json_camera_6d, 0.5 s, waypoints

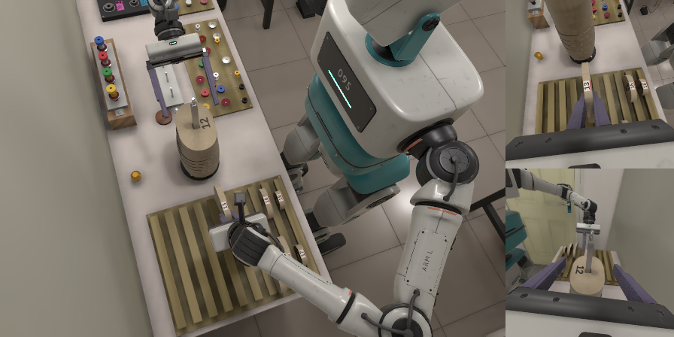R -152 -152 930, 27 96 3, -95 27 -16, 115. L -66 126 984, -24 -10 96, 94 -27 21, 15. Base. Camera 1057, 8 -39 -92
{"right": {"position": [-0.152, -0.152, 0.930], "rotation": [0.157, -0.014, -0.987, -0.949, 0.274, -0.155], "gripper": 0.115}, "left": {"position": [-0.066, 0.126, 0.984], "rotation": [-0.243, -0.957, -0.160, 0.939, -0.274, 0.210], "gripper": 0.015}, "base": [0.000, 0.000, 0.000]}

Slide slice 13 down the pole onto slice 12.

{"right": {"position": [-0.145, -0.118, 0.836], "rotation": [-0.386, 0.022, -0.922, -0.897, 0.224, 0.381], "gripper": 0.109}, "left": {"position": [-0.086, 0.064, 0.838], "rotation": [0.039, -0.991, -0.130, 0.917, -0.016, 0.399], "gripper": 0.010}, "base": [0.000, 0.000, 0.000]}
